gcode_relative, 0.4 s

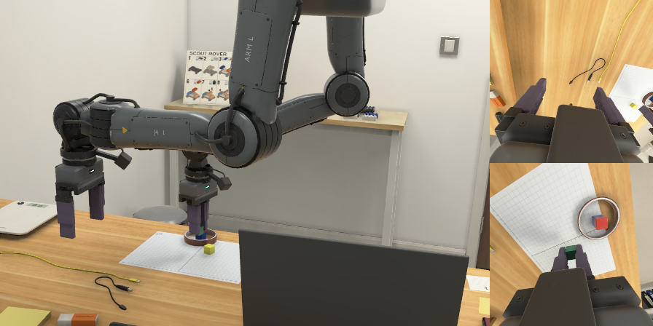R 321 -164 66, 0 0 -100, -24 -97 0, 19. L 434 162 181, 0 0 -100, 0 -100 0, 94. Base. Camera -206 1144 629, 29 -92 -27, -95 -31 2

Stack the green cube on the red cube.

T1 G91 G1 X17.2 Y-57.3 Z9.1 A0.0 B0.0 C0.0 S11.0
